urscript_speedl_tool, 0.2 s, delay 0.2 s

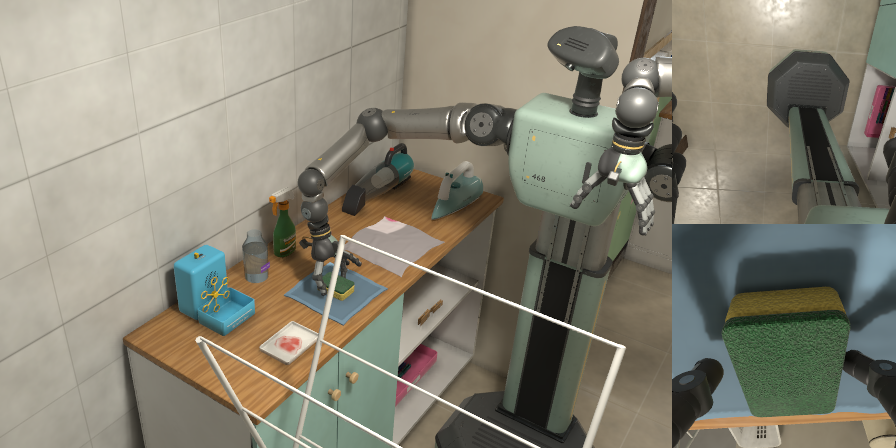R 8 1200 1677, 24 95 -18, 59 0 81, 76, tips 0 -49 145, 23 102 129, 0 45 146, -23 102 129. L 587 731 1281, 0 100 0, -81 0 59, 126, tips 0 76 145, 23 -74 147, 0 -74 147, -23 -74 147. Camera 2097, 1 51 86, 100 -1 0

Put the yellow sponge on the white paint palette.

speedl(in_tool([0.000, 0.000, 0.000, 0.00, 0.00, 0.00]), a=5) # right
rq_move(118) # right
set_thumb([0.000, 0.024, 0.001]) # right
set_index([0.000, 0.000, 0.000]) # right
set_middle([0.000, -0.032, 0.000]) # right
set_ring([0.000, 0.000, 0.000]) # right
speedl(in_tool([0.000, 0.000, 0.000, 0.00, 0.00, 0.00]), a=5) # left
rq_move(0) # left
set_thumb([0.000, 0.000, 0.000]) # left
set_index([0.000, 0.000, 0.000]) # left
set_middle([0.000, 0.000, 0.000]) # left
set_ring([0.000, 0.000, 0.000]) # left
